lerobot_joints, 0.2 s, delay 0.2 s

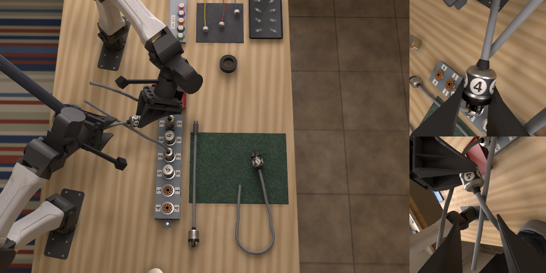R joints 67 -41 120 56 84 -97, 182 -72 1040, 17 69 -70, -15 -68 -71, 44. L joints 38 4 104 52 48 71, 237 -20 985, -20 -69 -70, -49 69 -54, 30. Camera 523 -541 2390, -7 34 -94, 98 19 0
{"right_j1.pos": 67.2, "right_j2.pos": -40.6, "right_j3.pos": 119.6, "right_j4.pos": 55.8, "right_j5.pos": 83.6, "right_j6.pos": -97.4, "right_grip.pos": 59, "left_j1.pos": 37.8, "left_j2.pos": 3.8, "left_j3.pos": 103.7, "left_j4.pos": 52.1, "left_j5.pos": 48.1, "left_j6.pos": 70.7, "left_grip.pos": 41}

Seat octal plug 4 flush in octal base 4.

{"right_j1.pos": 67.4, "right_j2.pos": -40.1, "right_j3.pos": 120.6, "right_j4.pos": 54.4, "right_j5.pos": 83.6, "right_j6.pos": -97.3, "right_grip.pos": 59, "left_j1.pos": 39.9, "left_j2.pos": 3.4, "left_j3.pos": 106.8, "left_j4.pos": 49.7, "left_j5.pos": 37.7, "left_j6.pos": 72.4, "left_grip.pos": 27}
